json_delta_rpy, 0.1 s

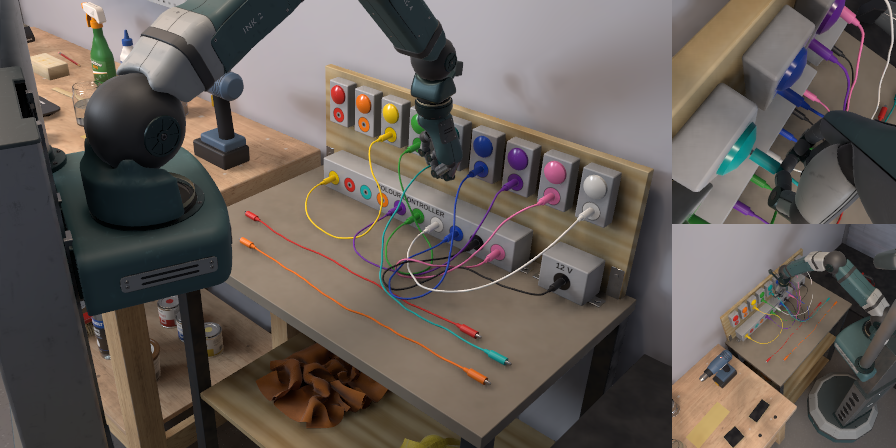R 622 262 1018, -5 62 -78, 23 -76 -61, 0, tips 18 42 106, 18 58 107, 6 46 63. Base. Camera -62 -852 1656, 35 79 -51, 91 -41 -1

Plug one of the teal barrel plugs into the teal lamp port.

{"arm": {"position": {"x": 1.8, "y": 0.1, "z": 0.2}, "rotation": {"roll": 0.3, "pitch": -0.7, "yaw": 0.2}}}
